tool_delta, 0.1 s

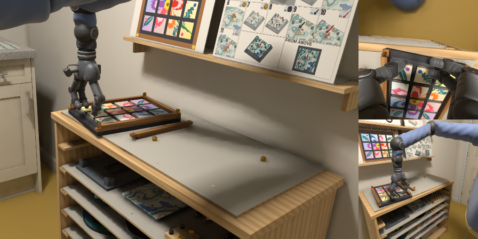R -288 423 1259, 1 100 1, -69 0 72, 53, tips 0 -41 167, 15 35 164, -15 34 164. Base. Camera 493, 2 33 94, 100 -7 0

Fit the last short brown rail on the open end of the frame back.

R460453502500501501484t500508491i500490496m500491496 B500500500
